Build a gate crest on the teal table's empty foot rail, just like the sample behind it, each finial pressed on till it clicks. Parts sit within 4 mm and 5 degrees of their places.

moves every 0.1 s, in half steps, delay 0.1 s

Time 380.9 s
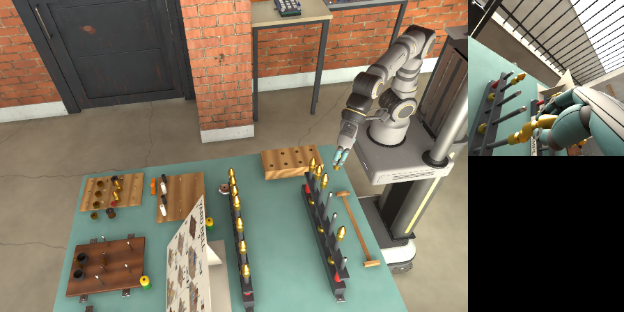C546 R559684417484599497459490409007t512530604i520550605m505549604e622644503

R484522385498470502500
R487546407498476502500
R488564430498482502500
R492566456500488500500
R495552477
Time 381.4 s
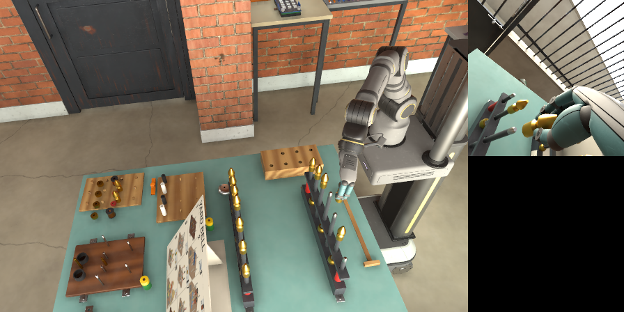C546 R557692395484599493476490403006t511530604i520550605m505548604e607653491

R497530494
hold
hold
Rt503507498i499494498
hold
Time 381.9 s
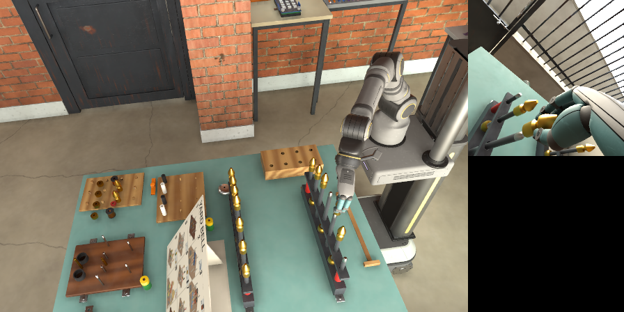C546 R557697393485599493478490403006t511530604i520550605m505548604e606654491

hold
hold
R499498504
R499498506
Rm500499500
hold
